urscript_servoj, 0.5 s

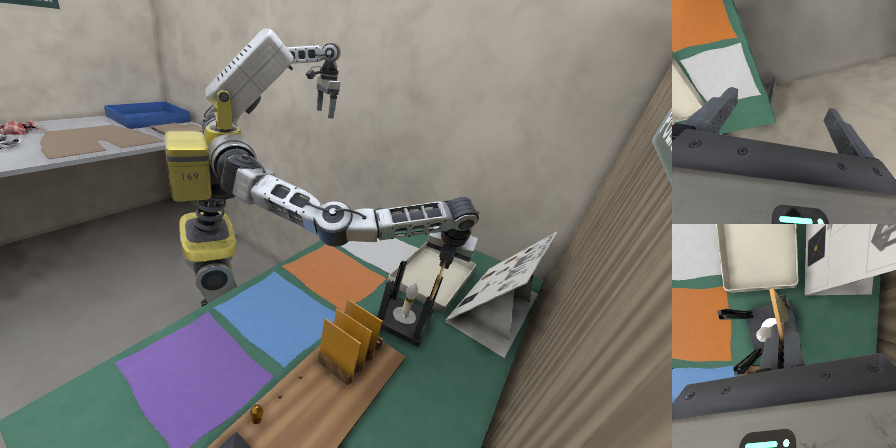R joints 78 59 -51 43 -96 91 -55, 541 -534 1082, 33 24 -91, 60 -80 0, 3. L joints 145 26 -126 72 -43 101 -145, 453 190 1312, 0 0 -100, 0 100 0, 110. Torso joints 478. Base. Camera -99 -1059 1596, 41 76 -50, 91 -41 13
servoj([1.3615, 1.0226, -0.8863, 0.7568, -1.6743, 1.5900, -0.9514]) # right
rq_move(247) # right
servoj([2.5375, 0.4559, -2.1908, 1.2588, -0.7555, 1.7653, -2.5319]) # left
rq_move(0) # left
set_torso([0.478])
set_base([0.000, 0.000, 0.0000])

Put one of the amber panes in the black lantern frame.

servoj([1.3281, 1.0282, -0.8838, 0.7660, -1.6622, 1.5641, -0.9550]) # right
rq_move(254) # right
